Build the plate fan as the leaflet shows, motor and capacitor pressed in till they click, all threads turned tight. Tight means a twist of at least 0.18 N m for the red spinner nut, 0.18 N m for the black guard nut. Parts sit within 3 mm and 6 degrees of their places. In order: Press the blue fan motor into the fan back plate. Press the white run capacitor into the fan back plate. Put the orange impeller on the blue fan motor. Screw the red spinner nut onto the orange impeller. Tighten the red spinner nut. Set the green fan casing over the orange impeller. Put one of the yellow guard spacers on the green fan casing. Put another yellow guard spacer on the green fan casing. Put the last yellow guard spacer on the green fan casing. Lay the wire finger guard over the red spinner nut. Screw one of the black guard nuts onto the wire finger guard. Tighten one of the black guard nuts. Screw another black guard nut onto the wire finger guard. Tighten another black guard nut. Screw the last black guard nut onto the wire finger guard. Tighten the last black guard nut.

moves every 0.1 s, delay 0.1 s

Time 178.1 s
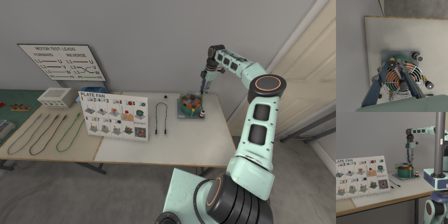C552 R566640410500600500536500407034e584567324

R501500500501449500488
R500500500500490500500e501502499
R500500500500535500500
R499501500500556500500e499495500
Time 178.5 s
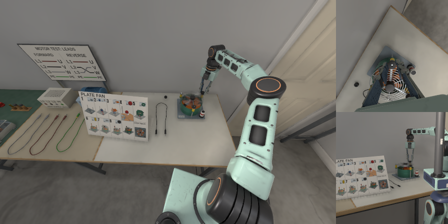C552 R566640410499600500568500427025e584569324

R499501501500560499500
R499501501499560500500e497496500
R499501501500559500496
R499501501500559500500
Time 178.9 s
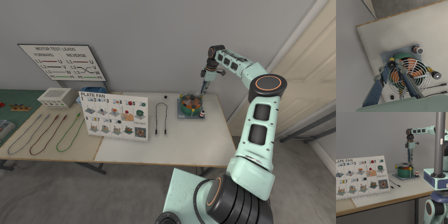C552 R566641410500600500485500401025e584566324

R499501501500559500500e497495500
R499501501500559500500
R499501501499560500500
R499501501499560500500e495496501
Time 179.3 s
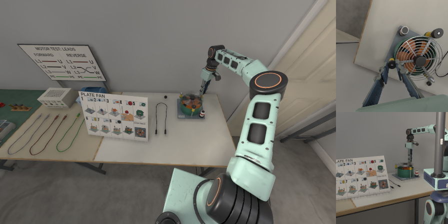C552 R566640410500600501414500450025e582563324

R499501501500559500500
R499501501500559499500
R499501501500559499500e495496501
R499501501500559499500
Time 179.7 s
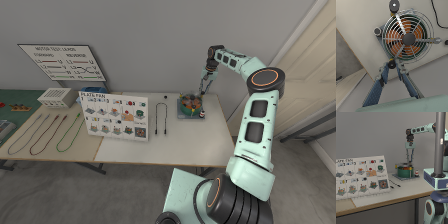C552 R566641410501600500407500536025e580561324

R499501501500559500500
R499501501500560500500
R499501501500560500500e494495502
R499502501499559500500
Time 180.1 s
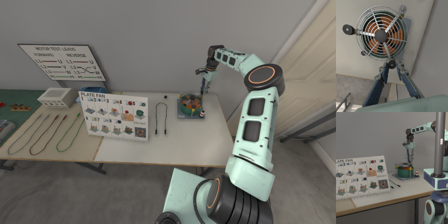C552 R566640410500600500470500595025e577558324

R499502501499559500500
R499502501499559499500e494497500
R499502501500559499500
R499502501500559499500
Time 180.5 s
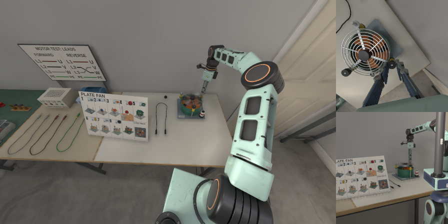C552 R566641410500600499556501583025e574556325

R499502501500556499500
R499502501500534499500
R499502501500511500500
hold
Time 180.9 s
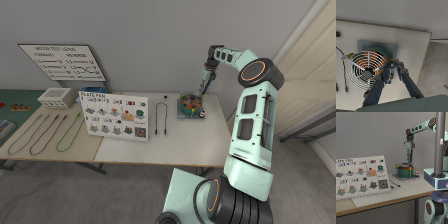C552 R566640410500600500594500533025e571553325

R499502501500500500500
hold
R500500501
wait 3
R500500500500500500500
hold
hold
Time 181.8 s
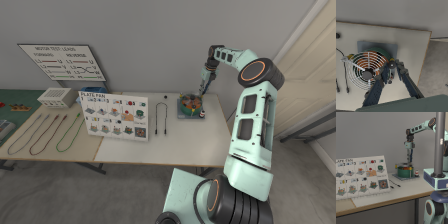C552 R566640410499600499595501531025e571553325

hold
R500500500500495500510
R500501500500474500509
R499501501501452500500
R499502501501442500500
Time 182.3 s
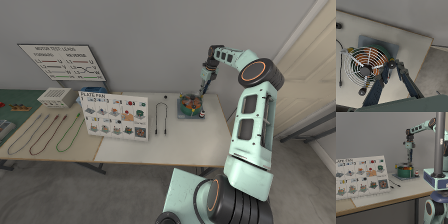C552 R566640410500600499583500555025e571554325

R499502501500440501500e509508499
R499501501500441501500
R501500500500441501500
R501499499501441500500e509506499
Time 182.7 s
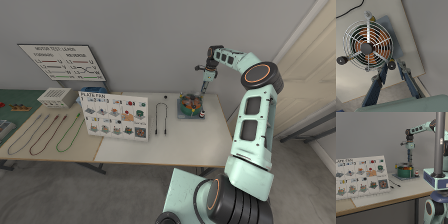C552 R566641410500600499509501600034e574556324

R500500500501441500500
R500501500500441500500
R500500500500441501500
R500500500500441501500e507507499
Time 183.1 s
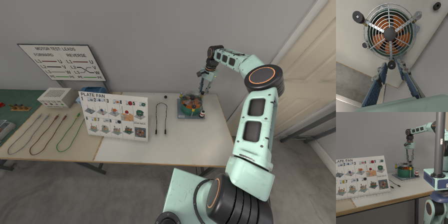C552 R566641410501600500427501569034e577558324

R500500500500441500500
R500500500500441500500e507508498
R500499500500441500500
R501500500500441501500
